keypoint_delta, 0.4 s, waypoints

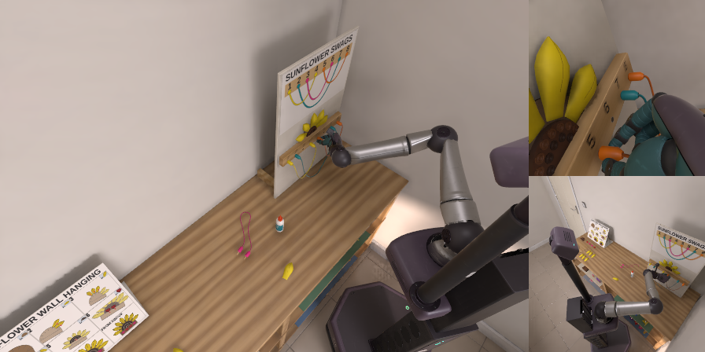R 251 1023 1011, -57 59 58, 71 0 70, 1, tips 15 36 124, 16 60 126, 7 44 65, -10 41 57, -22 41 52. Base. Camera 2096, 0 79 62, 100 1 0

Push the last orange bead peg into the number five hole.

R495499503501500502495500496t503523491i505474489m500501498r500502499l500500499 B500500500
